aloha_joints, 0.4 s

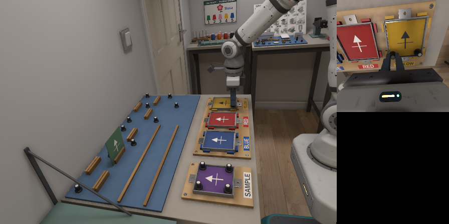R joints 33 7 127 0 46 -30, 378 -203 46, 0 0 -100, -5 -100 0, 13. Torso joints 415. Base. Camera 403 676 506, 25 -84 -48, -97 -21 -13
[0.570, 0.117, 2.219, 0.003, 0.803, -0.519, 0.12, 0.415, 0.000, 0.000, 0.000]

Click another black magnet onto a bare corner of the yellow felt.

[0.569, 0.130, 2.227, 0.004, 0.783, -0.519, 0.00, 0.415, 0.000, 0.000, 0.000]
